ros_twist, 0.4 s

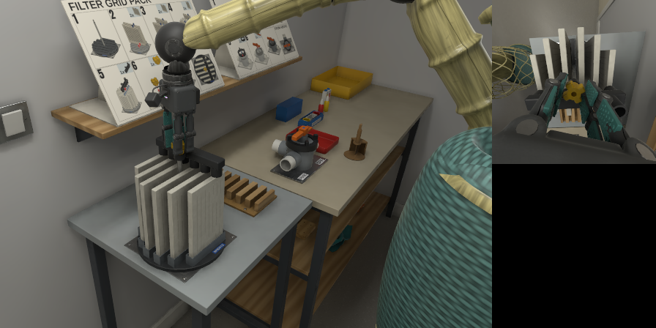R 654 285 308, 0 0 -100, 100 -5 0, 34. Camera -89 699 734, 66 -56 -49, -62 -78 6

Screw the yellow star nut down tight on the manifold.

twist: {linear: {x: -0.001, y: 0.001, z: 0.000}, angular: {x: 0.02, y: 0.01, z: -0.02}}
gripper: {position: 0.048}
